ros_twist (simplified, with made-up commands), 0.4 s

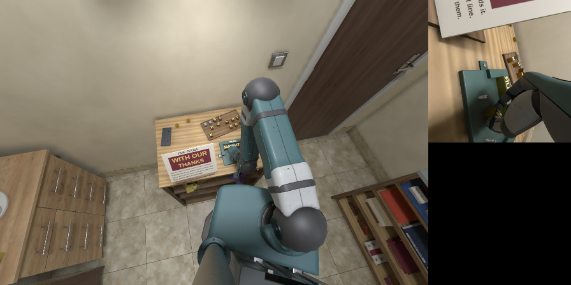R 405 155 31, 32 -25 -91, 58 81 -1, 6, tips 15 31 124, 16 59 125, 6 44 74. Base. Head 14 63. Camera 1 188 950, 44 11 -89, 24 -97 0

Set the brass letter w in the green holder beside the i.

twist: {linear: {x: 0.004, y: -0.002, z: -0.001}, angular: {x: 0.49, y: 0.46, z: -0.87}}
gripper: {position: 0.000}
thumb: {thumb_x: 0.001, thumb_y: 0.006, thumb_z: -0.002}
index: {index_x: 0.000, index_y: -0.005, index_z: -0.001}
middle: {middle_x: 0.000, middle_y: 0.000, middle_z: -0.009}
cmd_vel: {linear: {x: 0.000, y: 0.000}, angular: {z: 0.000}}
head: {pan: 0.00, tilt: 0.00}
